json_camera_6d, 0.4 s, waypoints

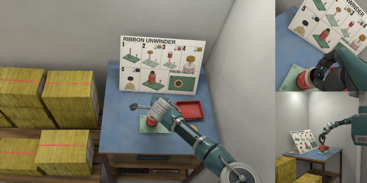R 74 90 985, -4 56 83, 11 -82 56, 19, tips 16 29 124, 24 64 125, 5 63 124, -10 41 56, -22 42 51. Base. Camera 1821, 4 -56 -83
{"arm": {"position": [0.074, 0.090, 0.985], "rotation": [-0.993, -0.111, 0.032, 0.110, -0.822, 0.559], "gripper": 0.019, "thumb": [0.016, 0.029, 0.124], "index": [0.024, 0.064, 0.125], "middle": [0.005, 0.063, 0.124], "ring": [-0.010, 0.041, 0.056], "little": [-0.022, 0.042, 0.051]}, "base": [0.000, 0.000, 0.000]}

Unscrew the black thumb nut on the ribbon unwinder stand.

{"arm": {"position": [0.076, 0.087, 0.985], "rotation": [-0.882, 0.373, -0.286, -0.469, -0.746, 0.473], "gripper": 0.005, "thumb": [0.017, 0.062, 0.111], "index": [0.022, 0.048, 0.119], "middle": [0.005, 0.051, 0.119], "ring": [-0.010, 0.043, 0.055], "little": [-0.022, 0.042, 0.051]}, "base": [0.000, 0.000, 0.000]}
